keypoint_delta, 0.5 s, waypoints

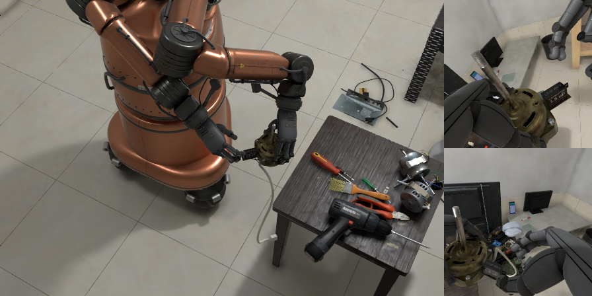R 11 1087 790, 62 75 22, 25 7 -97, 39, tips 13 13 104, 20 65 105, 5 65 105, -9 34 56. L 97 1133 813, -41 91 -7, -28 -5 96, 68, tips 13 0 105, 17 -80 106, 3 -80 105, -11 -80 102. Camera 1460, -2 81 58, 100 2 0

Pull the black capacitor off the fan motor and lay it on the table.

R522527504500504483492501523t500512499i500493500m500493500r500500499 L500497501505501485496499513t503446486i500527499m500518498r500510500
